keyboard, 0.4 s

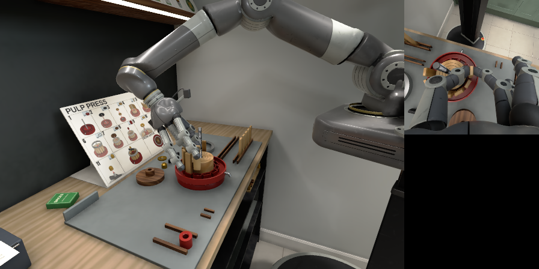R -27 276 631, 63 76 -16, -20 -3 -98, 3, tips 0 -15 175, 30 96 176, 0 11 177, -30 94 176. Base. Camera 429, -1 35 94, 100 2 0

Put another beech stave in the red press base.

> a1 f3 x3
